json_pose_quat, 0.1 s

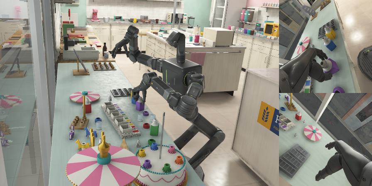R 353 -359 273, 0 0 -100, 100 0 0, 96, tips 15 -12 123, 23 106 124, 6 106 125, -10 40 66, -21 39 60. L 378 70 63, 0 0 -100, -23 97 0, 51, tips 15 -14 125, 24 -80 125, 7 -80 125, -10 -40 66, -21 -39 59. Base. Camera 1100 1535 724, -41 -84 -35, -90 42 5
{"right": {"position": [0.353, -0.359, 0.273], "rotation": [0.001, -0.707, -0.707, 0.000], "gripper": 0.096, "thumb": [0.015, -0.012, 0.123], "index": [0.023, 0.106, 0.124], "middle": [0.006, 0.106, 0.125], "ring": [-0.010, 0.040, 0.066], "little": [-0.021, 0.039, 0.060]}, "left": {"position": [0.378, 0.070, 0.063], "rotation": [0.000, 0.115, -0.993, -0.002], "gripper": 0.051, "thumb": [0.015, -0.014, 0.125], "index": [0.024, -0.080, 0.125], "middle": [0.007, -0.080, 0.125], "ring": [-0.010, -0.040, 0.066], "little": [-0.021, -0.039, 0.059]}, "base": [0.000, 0.000, 0.000]}

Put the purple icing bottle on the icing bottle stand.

{"right": {"rotation": [0.000, -0.707, -0.707, 0.000], "middle": [0.005, 0.106, 0.125]}, "left": {"position": [0.378, 0.070, 0.046], "gripper": 0.043, "thumb": [0.015, -0.018, 0.125], "index": [0.024, -0.075, 0.125], "middle": [0.007, -0.075, 0.125], "ring": [-0.010, -0.041, 0.066], "little": [-0.021, -0.040, 0.060]}}
